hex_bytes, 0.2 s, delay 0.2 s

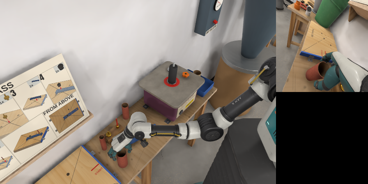R -104 1002 541, 0 100 0, -91 0 -42, 66, tips 14 6 124, 24 87 126, 6 87 125, -10 40 66, -21 40 59. Base. Camera 1099, -2 72 70, 100 2 0

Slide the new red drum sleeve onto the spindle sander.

8018057FB80080080055080582C8008017E38008067E1800800800800800800800800800800
